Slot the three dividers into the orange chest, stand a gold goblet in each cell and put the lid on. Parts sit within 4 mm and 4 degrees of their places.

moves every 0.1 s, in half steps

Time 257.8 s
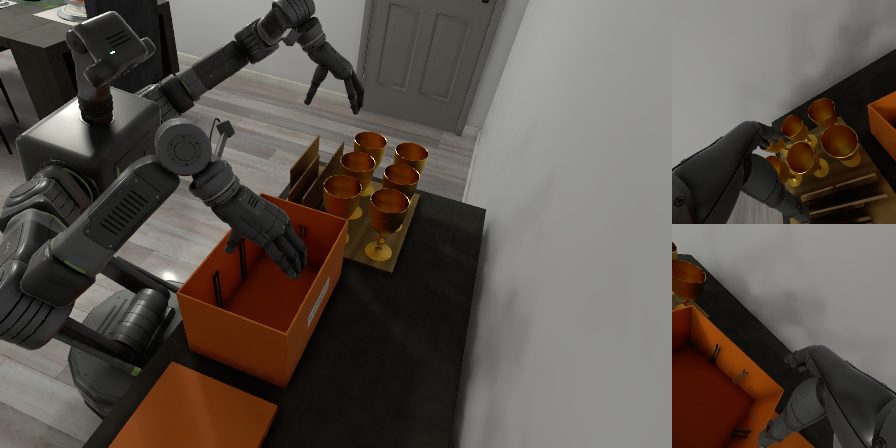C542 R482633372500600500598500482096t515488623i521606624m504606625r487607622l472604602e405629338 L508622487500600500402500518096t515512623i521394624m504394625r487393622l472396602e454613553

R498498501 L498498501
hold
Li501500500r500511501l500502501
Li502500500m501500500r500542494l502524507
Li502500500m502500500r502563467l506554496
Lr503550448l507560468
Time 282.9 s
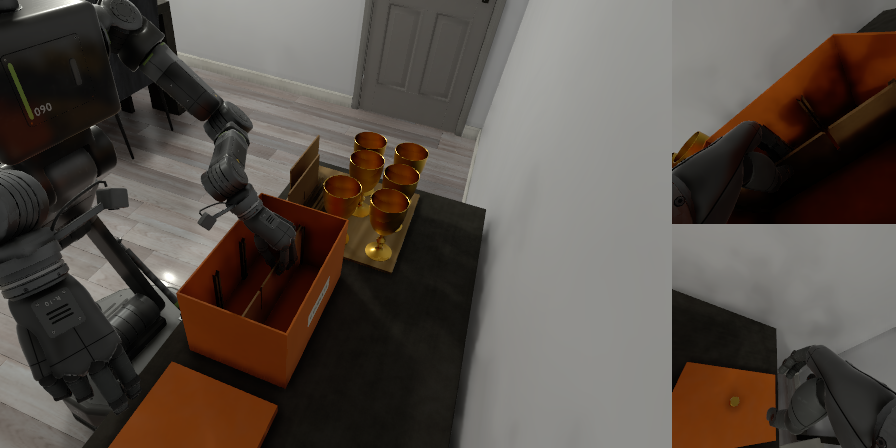C542 R444626313500600500571500429052t515514624i524580625m506580625r490540566l478539560e348590328 L484680407510599495407511535000t515459624i523446625m506446625r490460558l480462554e443647496

L499502503
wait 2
L499500503t502480491i498510496m500510495l500500501
Lt501500500i500501500m500501500l500500501
Lt500501500i500499500m500499500l501500500
L498496501t500501500i500498500m499498500l501500500
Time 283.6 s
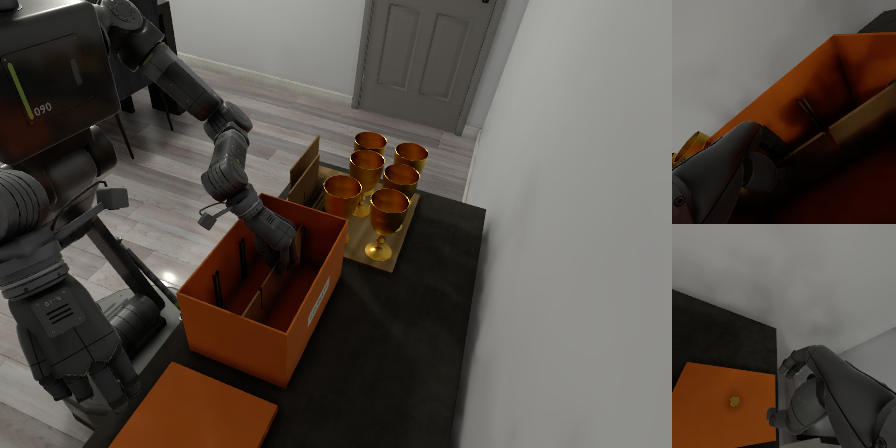C542 R444626313500600500571500429052t515514624i524580625m506580625r490540566l478539560e348590328 L484680407510599495407511535001t515461624i523445626m506445625r490460558l479462554e443647496

L499474503t500501500i500498500m500498500
L499446503t500502500i500497500m500498500
L499414503t500509500i500492500m500492500r500500503l500500502
L497398503t500512500i500489500m500489500l500500503e529458486
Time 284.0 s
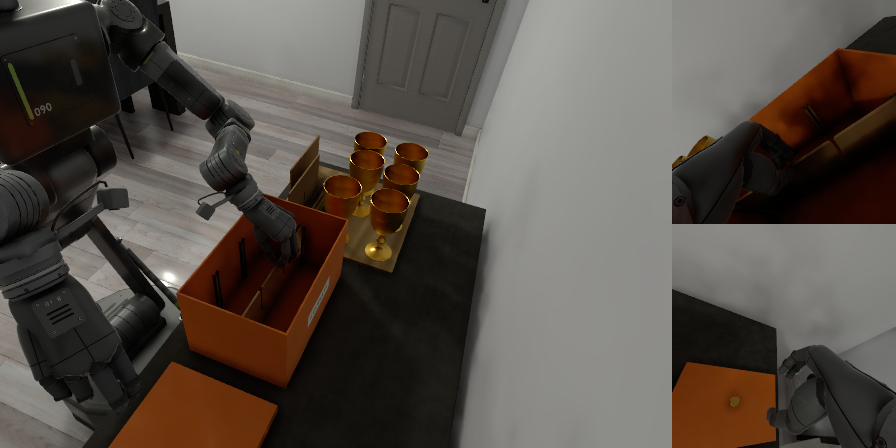C542 R444626313500600500571500429052t515514624i524580625m506580625r490540566l478539560e348590328 L484674407510599495407511535005t515463624i523442625m506443625r490460558l479462554e445645495

L500388504i501491500r500501503
L501390513r500499504
L503406538r500499504l500500501
L505426567l500500501
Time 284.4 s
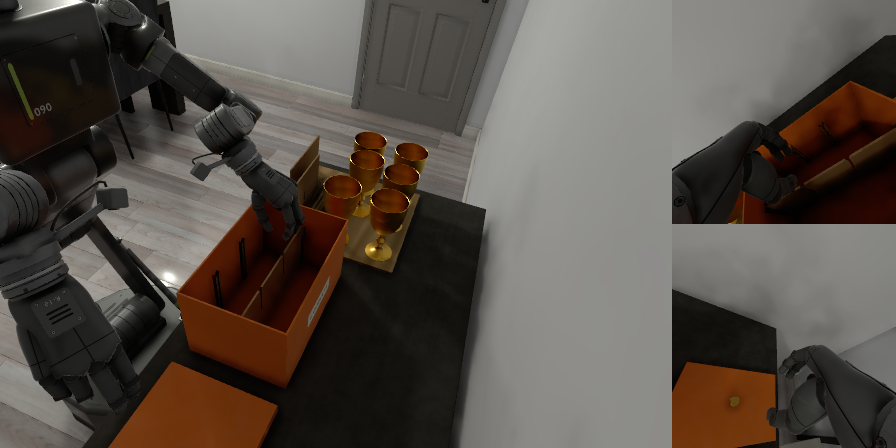C542 R444626313500600500571500429052t515514624i524580625m506580625r490540566l478539560e348590328 L484651409510599495407511535027t515474624i524432625m506432625r490460563l479462557e450636494

L508456595501500502500r500500502
L510480609r500500502l501499501
L510498615e500504602
L510504613l500499501e494502607
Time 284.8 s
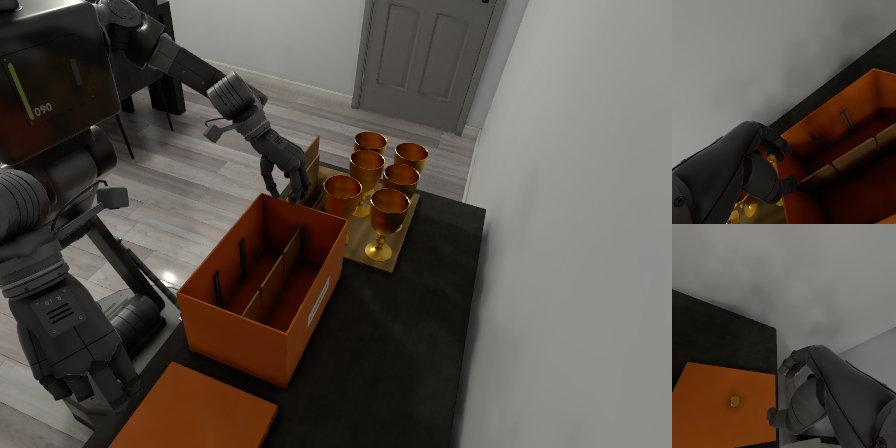C542 R444626313500600500571500429052t515514624i524580625m506580625r490540566l478539560e348590328 L485645427509599495407510535027t515474624i524432625m506432625r490460566l479462558e452636511

L510508609
L510512609m501499500l500500501
L511516611503500501500
L510518609
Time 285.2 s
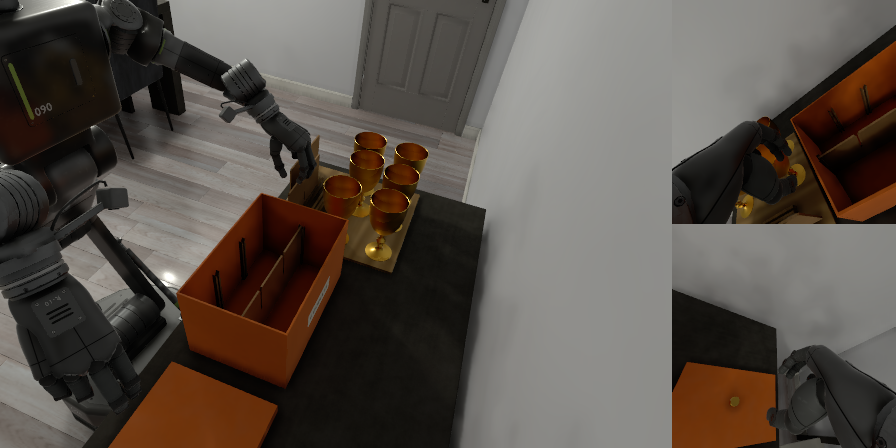C542 R444626313500600500571500429052t515514624i524580625m506580625r490540566l478539560e348590328 L488648451509599495407510535028t515474624i524432625m507432626r490460566l479461559e447637533

L510520609
L509522603
L508516584
L506510559
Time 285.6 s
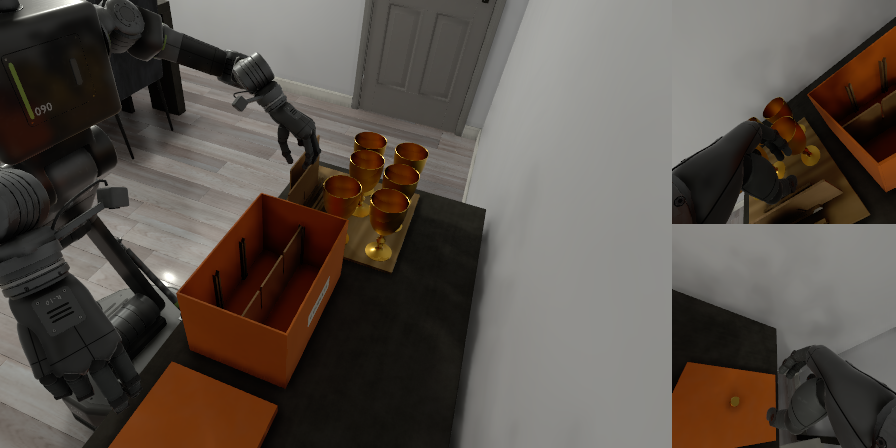C542 R444626314500600500571500429052t515514624i524580625m506580625r490540566l478539560e348590328 L490652471509600496407510535028t515474624i524432625m507431626r490460566l479461560e439633552

L503504532
hold
hold
hold
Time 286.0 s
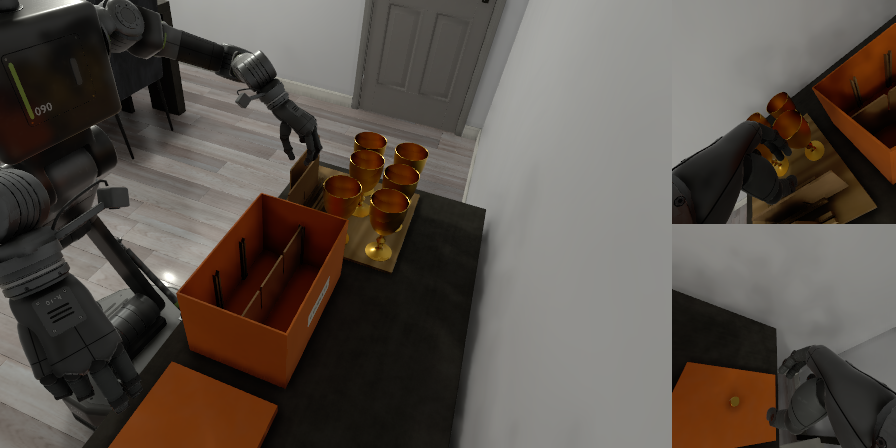C542 R444626313500600500571500429052t515514624i524580625m506580625r490540566l478539560e348590328 L490653475509600496407510535028t515474624i524432625m507431626r490460566l479461560e437631556

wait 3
L496500502
hold
hold
L498498501
hold
hold
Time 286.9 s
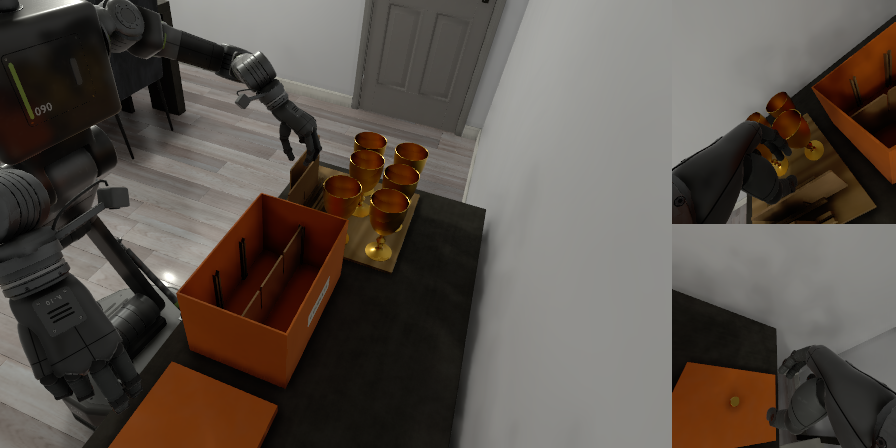C542 R444626313500600500571500429052t515514624i524580625m506580625r490540566l478539560e348590328 L490653475509600496407510535028t515474624i524432625m507431626r490460566l479461560e437632556

L498496501
Le492532482
Le485560465
Le479576452
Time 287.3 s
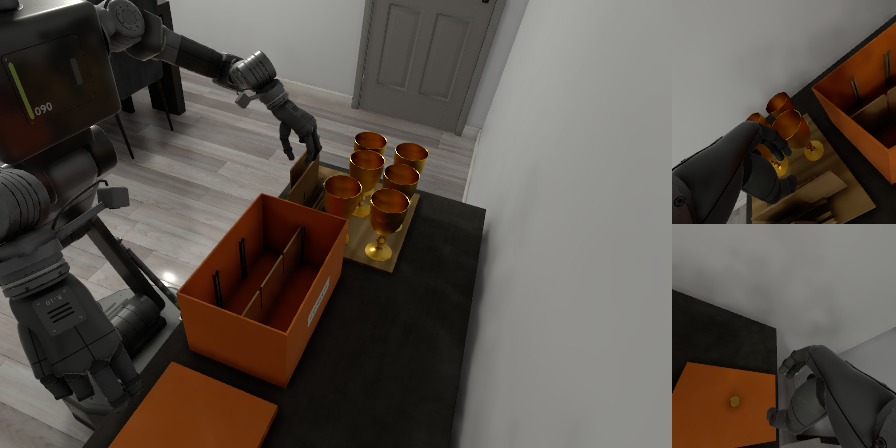C542 R444626313500600500571500429052t515514624i524580625m506580625r490540566l478539560e348590328 L490653474509600496407510535028t515474624i524432625m507431626r490460566l479461560e435637553

Le478572449
Le477568440
Le477564436
Le476562430
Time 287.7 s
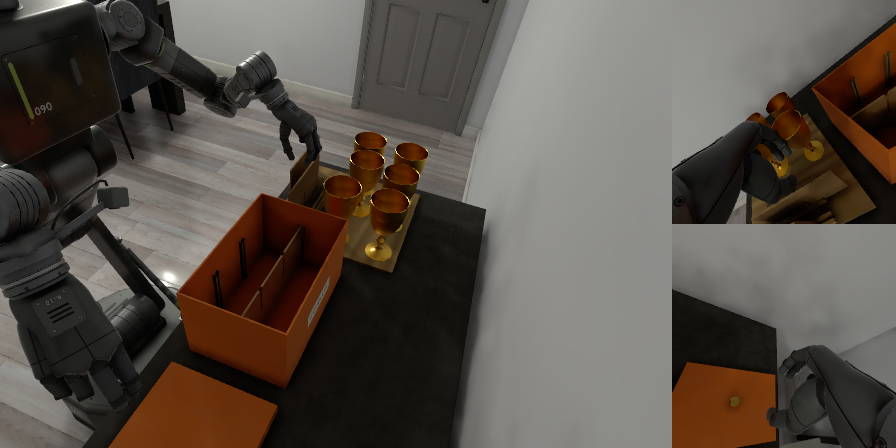C542 R444626313500600500571500429052t515514624i524580625m506580625r490540566l478539560e348590328 L490653475509600496407509535028t515474624i524432625m507431626r490460566l479461560e431651542

Le476558425
Le478544433
hold
hold
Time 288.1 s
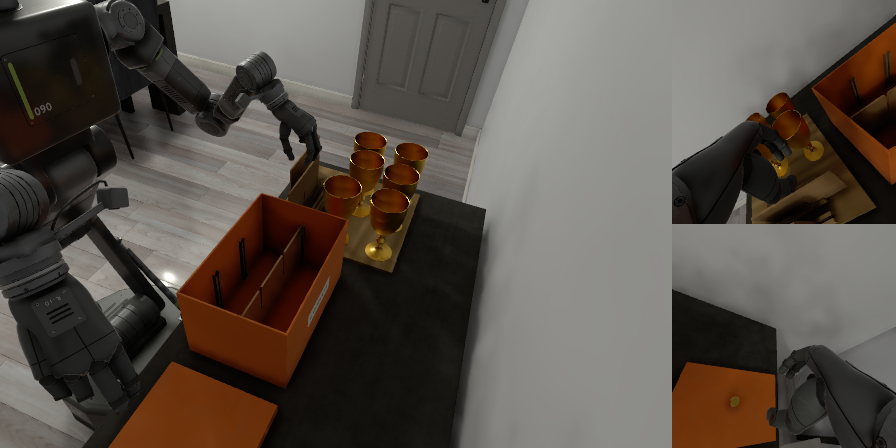C542 R444626313500600500571500429052t515514624i524580625m506580625r490540566l478539560e348590328 L490653474509600496407510535028t515474624i524432625m507431626r490460566l479461560e427660530

hold
hold
L501504523
L503508549
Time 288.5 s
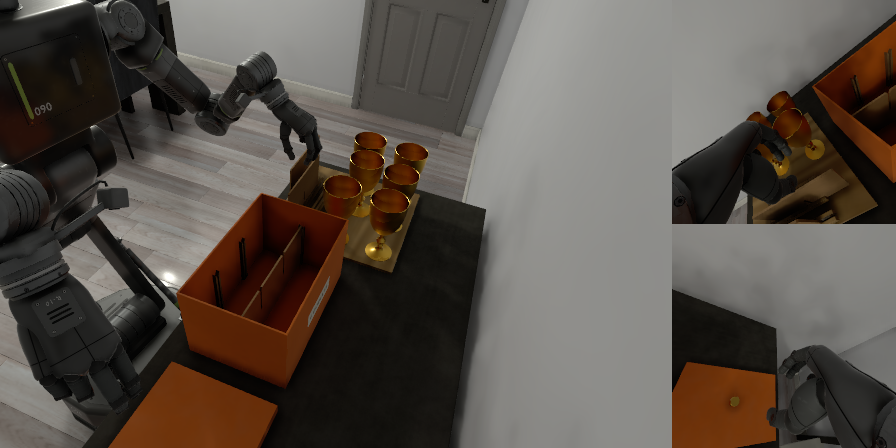C542 R444626313500600500571500429052t515514624i524580625m506580625r490540566l478539560e348590328 L491653477509600496407509535028t515474624i524432625m507431626r490460566l479461560e426660531

L506514576
L507516593500500500500
L509520603e455500558
L510520605e453500553
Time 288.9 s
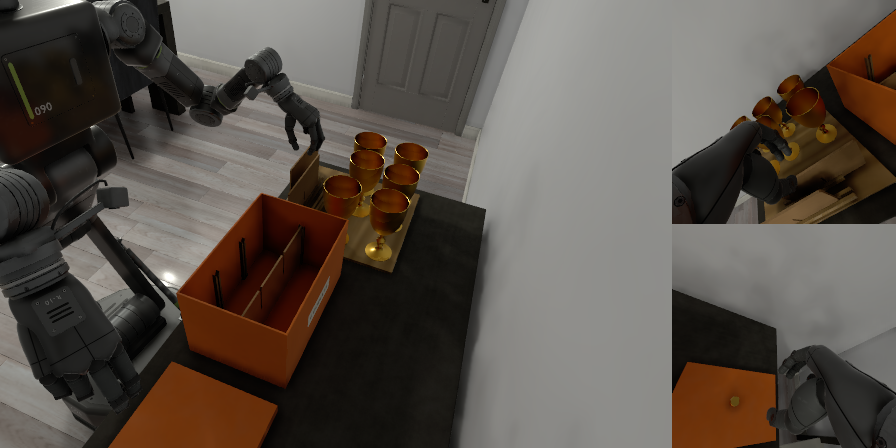C542 R444626313500600500571500429052t515514624i524580625m506580625r490540566l478539560e348590328 L492657492509600496407509535028t515474624i524432625m507431626r490460566l479461560e419659542

L510522605
L509520603503500501500
L508520599
L507522593
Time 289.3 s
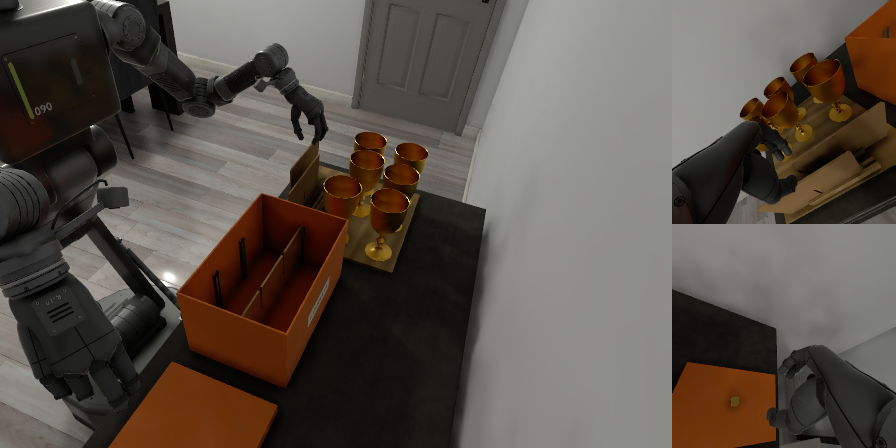C542 R444626313500600500571500429052t515514624i524580625m506580625r490540566l478539560e348590328 L494661512508600497407509535028t515474624i524432625m507431626r490460566l479461560e410658552

L504528566
L502530536
L501520513
hold
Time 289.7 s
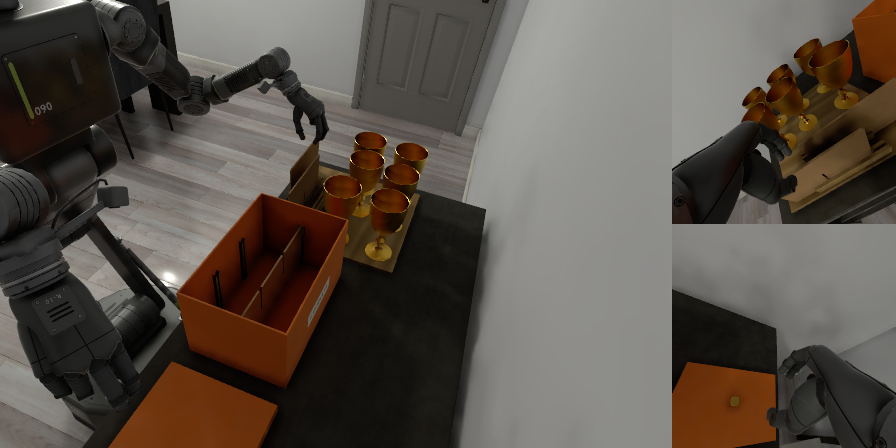C542 R444626314500600500571500429052t515514624i524580625m506580625r490540566l478539560e348590328 L495666522508600497407508535028t515474624i524432625m507431626r490460566l479461560e405659555

hold
hold
L498498501
L498512501t500496500i500505500m500506500
L498534501
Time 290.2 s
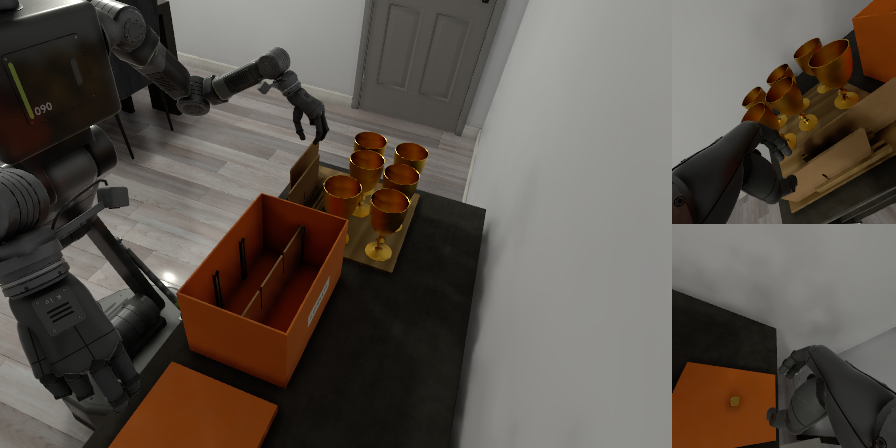C542 R444626314500600500571500429052t515514624i524580625m506580625r490540566l478539560e348590328 L495667522508600497407509535027t515474624i524432625m507432626r490460566l479461560e405659554

L498550501500498500500t500496500i500505500m500506500
L499550503t500496500i500506500m500506500
L498538501i500505500m500506500
L498522501t500497501i500506500m500506500
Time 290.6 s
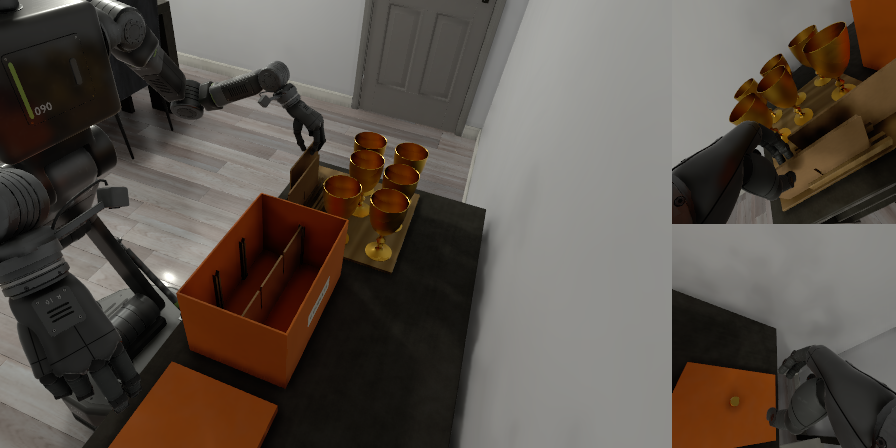C542 R444626314500600500571500429052t515514624i524580625m506580625r490540566l478539560e348590328 L495677522508600497406508534013t515468624i524440626m507441626r490460566l479461560e401661553

L498510501t500496501i500506500m500506500
Lt500495500i500506500m500506500
L500500500t500493499i500506499m499505499
Lt500493499
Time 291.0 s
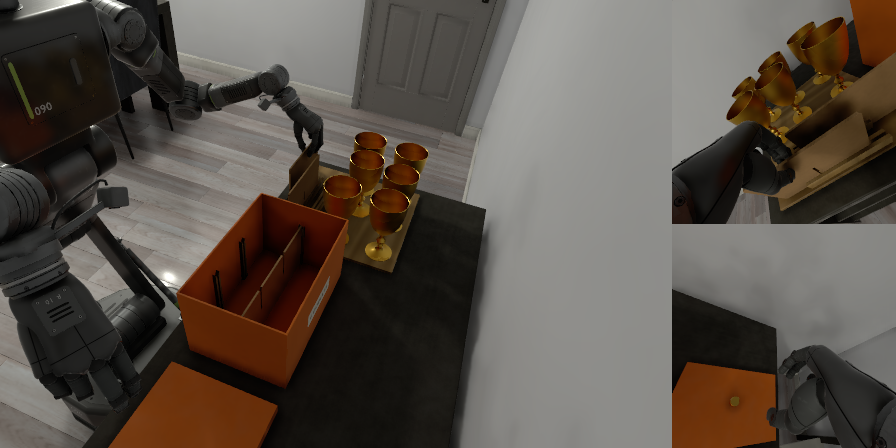C542 R444626314500600500571500429052t515514624i524580625m506580625r490540566l478539560e348590328 L495678522508600497406508534002t515464625i524447626m507448626r490460566l479461560e400662552

Lt501491497i499504498m499505497
Lt503476490i497511495m499512493r500500497l500499498
Lt505464480i495518491m498518488l501500497
Lt506461477i494519490m498520487r500500497l501499497
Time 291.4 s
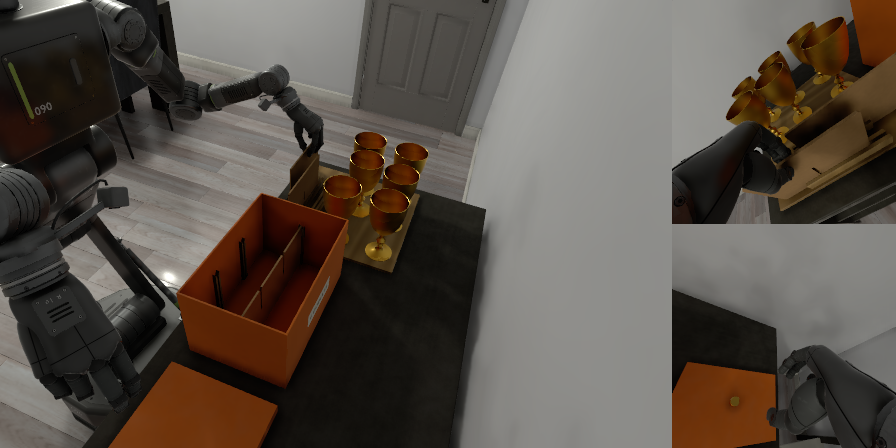C542 R444626314500600500571500429052t515514624i524580625m506580625r490540566l478539560e348590328 L495678522508600497406508534000t515461624i523448625m507448625r490460564l479461557e400662552

Lt506462478i495520490r500500497l501499497
Lr500500497
Li495520490r500500497l500500498
Lr500500497l500500498
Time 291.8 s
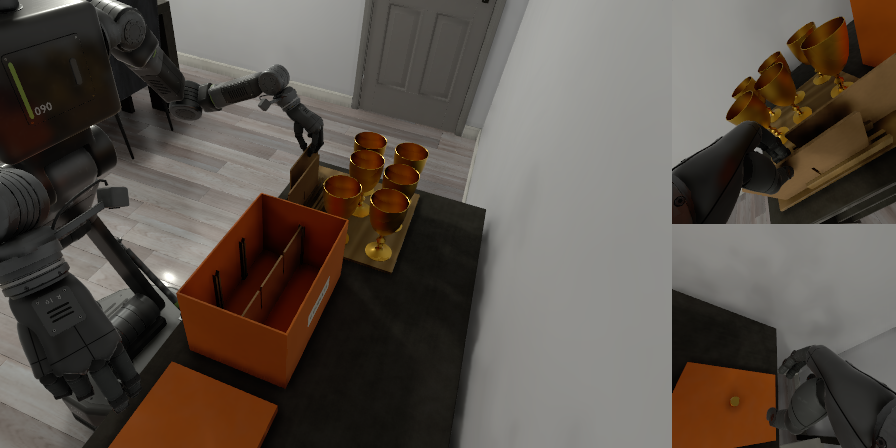C542 R444626314500600500571500429052t515514624i524580625m506580625r490540566l478539560e348590328 L495678522508600497406509534000t515461624i523448625m506448625r490460560l479460554e400662552

hold
Ll501502500
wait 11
L499498498
hold
hold
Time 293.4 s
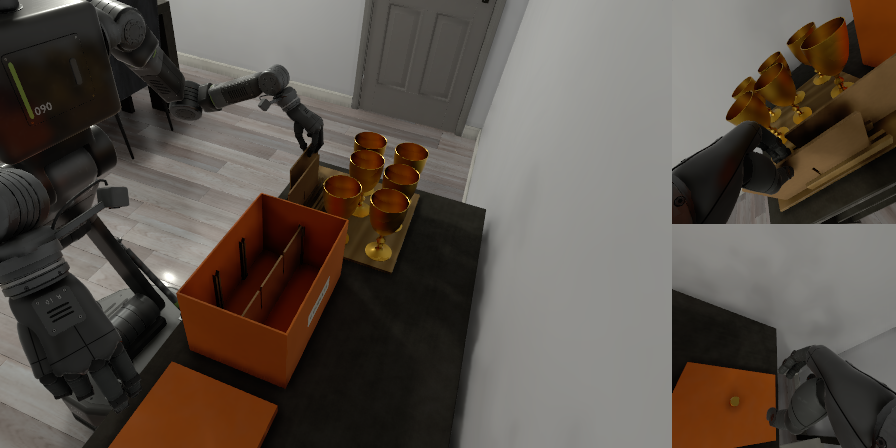C542 R444626314500600500571500429052t515514624i524580625m506580625r490540566l478539560e348590328 L495678522508600497406509534000t515461624i524448625m506448625r490460559l479462554e400662552

hold
L498478501
L498456501
L500432500
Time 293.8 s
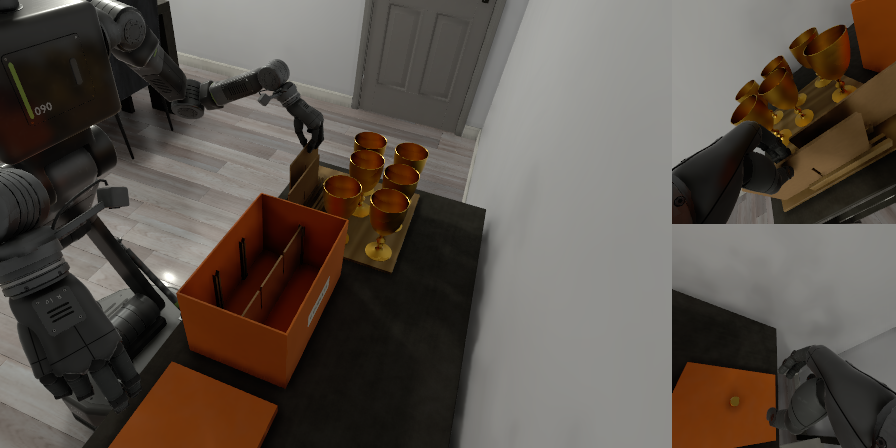C542 R444626314500600500571500429052t515514624i524580625m506580625r490540566l478539560e348590328 L495673522508600497406509534000t515461624i524448625m506448625r490460559l479462554e402661553

L500416500
L498400494500502500500e549472512
L497388488500504500500
L498384475500508500500
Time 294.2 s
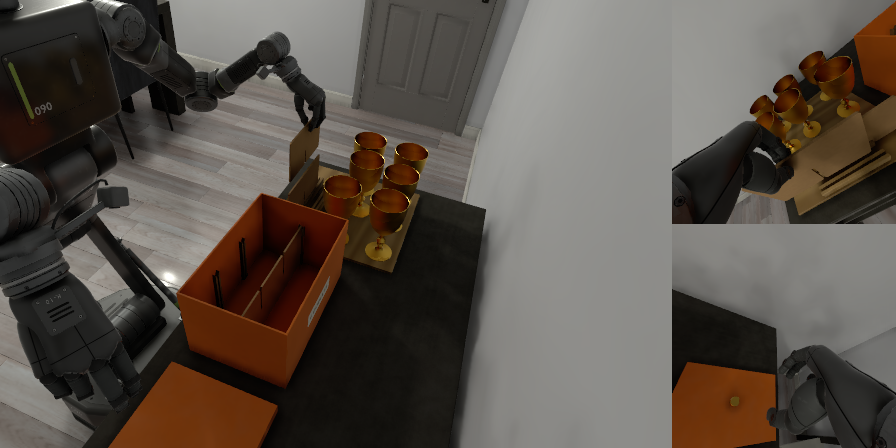C542 R444626314500600500571500429052t515514624i524580625m506580625r490540566l478539560e348590328 L495656521508600497407509535000t515461624i524448625m506448625r490460559l479462554e411655556

L496388460500512500500
L493398444500516500500
L491410428500520500500
L491426413500526500500
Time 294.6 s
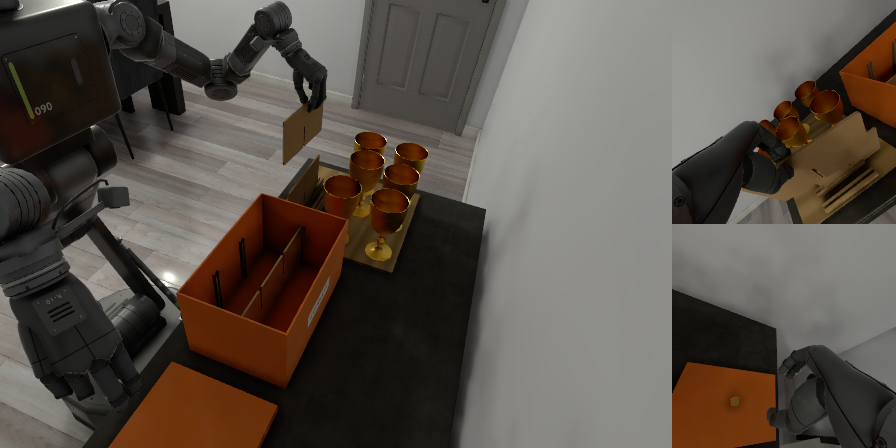C542 R444626314500600500571500429052t515514624i524580625m506580625r490540566l478539560e348590328 L494634508508600497412509547000t515461624i524448625m506448625r490460559l479462554e426645556

L491440399498530501500e566448482
L489458389498532501500e560458472
L489474387498532501500
L486488382498534501500
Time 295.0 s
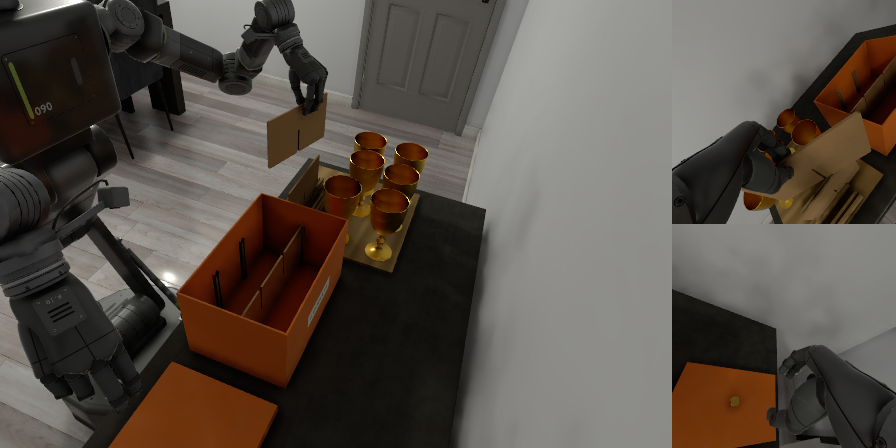C542 R444626314500600500571500429052t515514624i524580625m506580625r490540566l478539560e348590328 L492627486506600495424508565000t515461624i524448625m506448625r490460559l479462554e438637550

L488494381497534499500
L486496382499534498500
L487498384499534498500
L488498386500534500500
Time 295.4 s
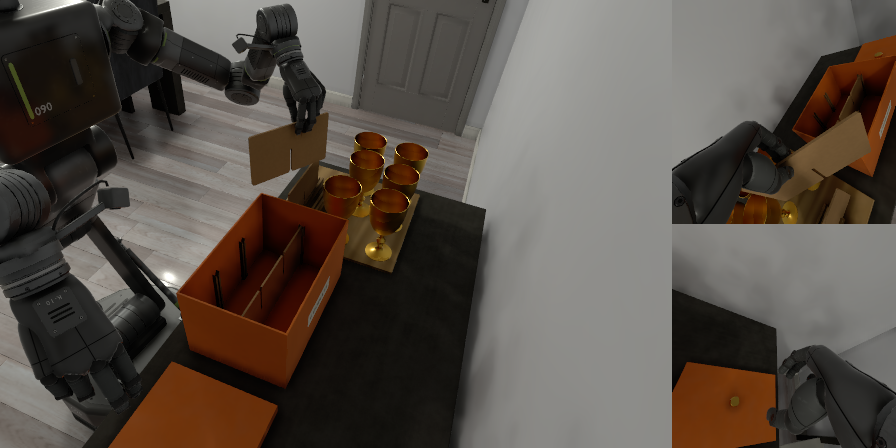C542 R444626313500600500571500429052t515514624i524580625m506580625r490540566l478539560e348590328 L490627462505600494441508581000t515461624i524448625m506448625r490460559l479462554e447636535

L488498386498534501500
L487496384498534501500
L487498384497532499500
L488498386497532499500
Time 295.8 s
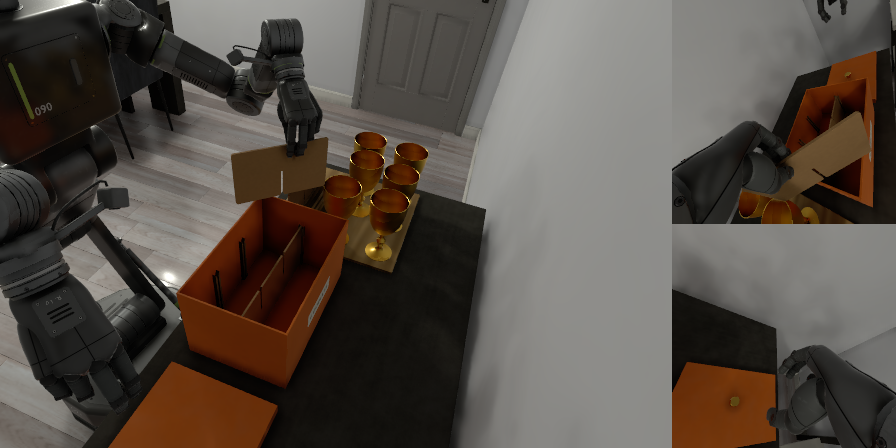C542 R444626313500600500571500429052t515514624i524580625m506580625r490540566l478539560e348590328 L488627439503600493461508592000t515461624i524448625m506448625r490460559l479462554e453634517

L488498386499532498500
L488496386500534500500
L488498386498534501500
L488498386497534499500
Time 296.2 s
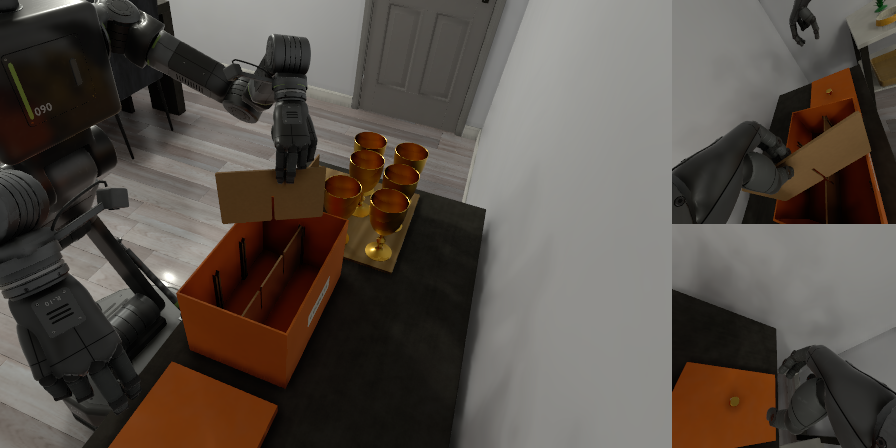C542 R444626313500600500571500429052t515514624i524580625m506580625r490540566l478539560e348590328 L486627418501600493481507598000t515461624i524448625m506448625r490460559l479462554e455629499

L488500386497532499500
L489504387499530498500
L489508394500526500500
L490510415498522501500
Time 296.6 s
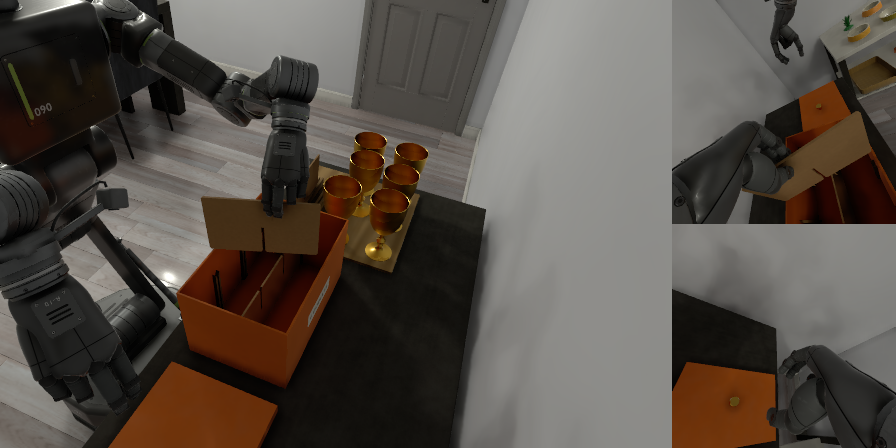C542 R444626313500600500571500429052t515514624i524580625m506580625r490540566l478539560e348590328 L483628393499600493504507600000t515461624i524448625m506448625r490460559l479462554e453620480

L492508440497514499500
L497504473497506499500
L499498494
hold
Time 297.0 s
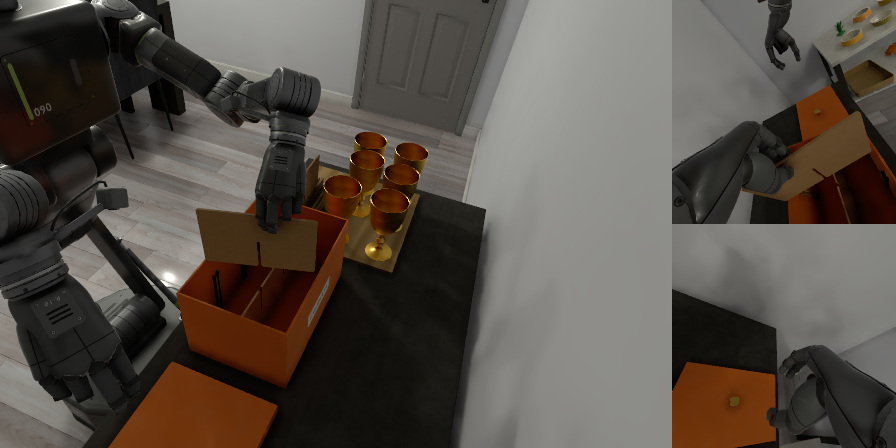C542 R444626313500600500571500429052t515514624i524580625m506580625r490540566l478539560e348590328 L483629387499600492508508599000t515461624i524448625m506448625r490460559l479462554e452617473

hold
L499498503
hold
L499500503
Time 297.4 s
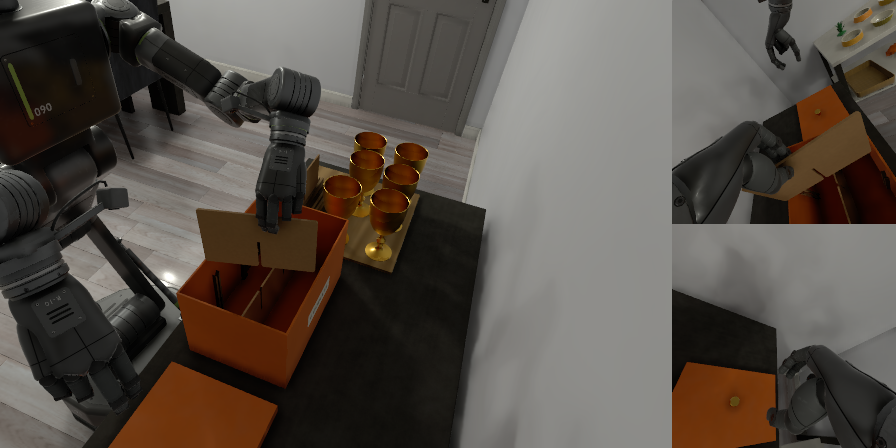C542 R444626313500600500571500429052t515514624i524580625m506580625r490540566l478539560e348590328 L483629387499600492508508599000t515461624i524448625m506448625r490460559l479462554e452617473

L498514505498502501500
L499532507497504503500
L498544505497510503500
L498546501499516503500
